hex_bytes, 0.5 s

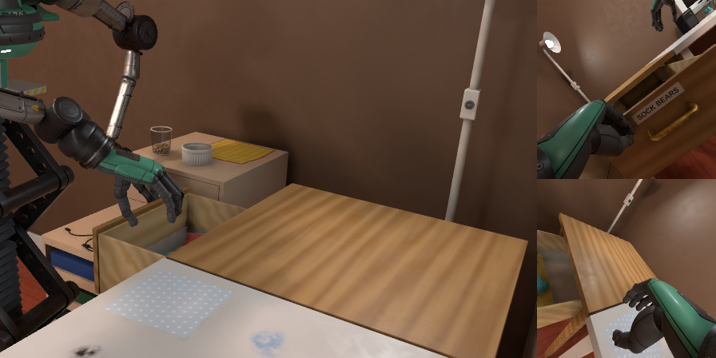R -177 389 893, 20 98 4, 96 -20 20, 49, tips 15 15 124, 21 79 125, 4 79 125, -13 80 122, -28 82 109. L -253 548 1334, 46 83 -32, -69 56 46, 0, tips 15 -43 124, 21 -53 125, 4 -51 125, -12 -51 122, -27 -53 109. Base. Camera 670, 2 33 94, 100 -7 0

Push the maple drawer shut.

8008008008008008007B58008008008008008008008008008008008008008008007F074A87884D7FE800FFF8097ED7FF7F380F7FE8008008008008008008008008007FE801802
